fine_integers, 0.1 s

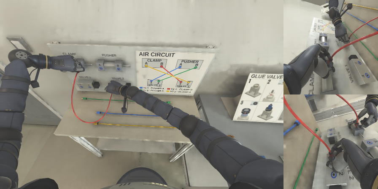R 617 201 102, 65 24 -72, 4 94 34, 3, tips 18 34 106, 19 58 108, 6 46 62, -10 44 55, -22 42 51. L 618 355 260, 64 -13 -76, 4 99 -14, 3, tips 17 -34 106, 18 -58 108, 6 -45 62, -10 -43 56, -22 -42 51. Base. Camera 126 2 652, 64 1 -77, 2 -100 0
61677,20061,10219,1991,24055,4047,321,1789,3376,10594,1893,5830,10770,641,4565,6214,-988,4387,5509,-2239,4158,5065,61824,35507,26013,-166,24436,-1873,289,1732,-3371,10613,1824,-5831,10808,629,-4490,6231,-985,-4294,5582,-2176,-4162,5088,0,0,0

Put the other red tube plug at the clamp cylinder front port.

62139,19873,10191,1999,24058,4033,0,1813,4253,10190,2066,4786,10096,643,4563,6223,-1003,4367,5523,-2206,4152,5085,62305,35600,26201,-187,24430,-1862,0,1806,-4344,10094,2026,-4722,10157,627,-4558,6157,-1017,-4378,5491,-2134,-4162,5097,-1,0,-1
